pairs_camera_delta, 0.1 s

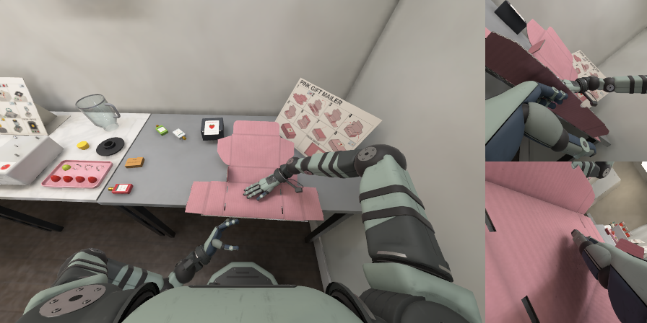R 94 150 744, -16 63 76, -94 13 -31, 25, tips 46 87 63, 23 120 82, 4 130 84, -15 121 82. L -24 254 564, 98 -15 -14, 2 76 -65, 77, tips 12 4 104, 18 -85 106, 4 -86 105, -11 -88 101. Base. Head 0 52. Camera 1454, 0 -62 -79

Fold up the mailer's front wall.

R: position x=+4 y=+10 z=+10 rotation rx=+0.1 ry=+3.7 rz=-2.4 grip=-15 thumb thumb_x=+1 thumb_y=+0 thumb_z=+0 index index_x=+1 index_y=-7 index_z=+7 middle middle_x=+1 middle_y=-22 middle_z=+18 ring ring_x=+0 ring_y=-3 ring_z=+3 | L: position x=-41 y=+8 z=+5 rotation rx=-1.6 ry=-0.1 rz=+0.0 grip=-13 thumb thumb_x=+0 thumb_y=-5 thumb_z=+0 index index_x=+0 index_y=+8 index_z=-1 middle middle_x=+0 middle_y=+7 middle_z=+0 ring ring_x=+1 ring_y=+10 ring_z=+1 | base forward=+0 left=+0 turn_left=+0.0
